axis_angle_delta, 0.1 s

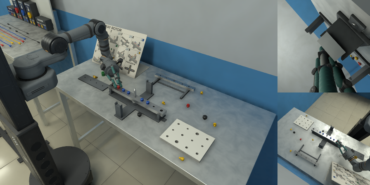R 403 -278 80, -50 -86 -9, 4 8 -100, 21. Base. Camera -277 -1012 777, 61 51 -61, 64 -77 -1

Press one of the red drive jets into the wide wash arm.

position: 0.0 0.0 -0.1; gripper: 1.0
